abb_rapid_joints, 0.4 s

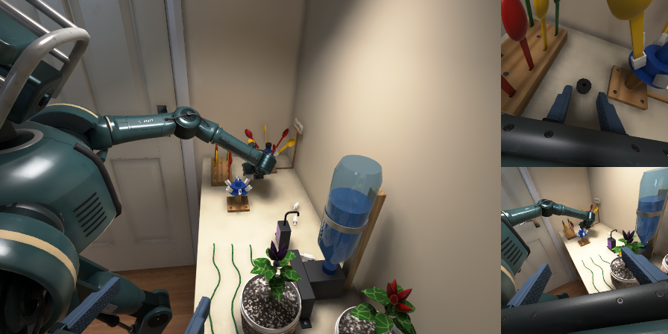R joints -10 37 71 140 -49 93 -20, 238 -285 318, 51 83 -24, 85 -52 2, 110. L joints 88 19 -124 51 66 -89 -54, 606 372 42, 5 79 -61, 100 -7 0, 39. Torso joints 372. Base. Camera 277 -488 619, 30 80 -52, 94 -33 4
T_ROB_R: MoveAbsJ [-10.1,37.2,71.0,140.1,-49.3,92.9,-20.5], vmax, fine, tool0;
T_ROB_R: g_MoveTo 110.0;
T_ROB_L: MoveAbsJ [87.7,18.9,-124.3,50.8,65.6,-89.2,-54.3], vmax, fine, tool0;
T_ROB_L: g_MoveTo 39.1;
Set_torso [371.9];
Set_base [0.0,0.0,0.0];

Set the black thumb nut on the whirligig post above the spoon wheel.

T_ROB_R: MoveAbsJ [-10.1,37.2,70.9,140.1,-49.4,92.9,-20.5], vmax, fine, tool0;
T_ROB_L: MoveAbsJ [83.7,19.7,-124.5,45.5,64.1,-84.5,-56.3], vmax, fine, tool0;
Set_base [0.0,0.1,0.0];
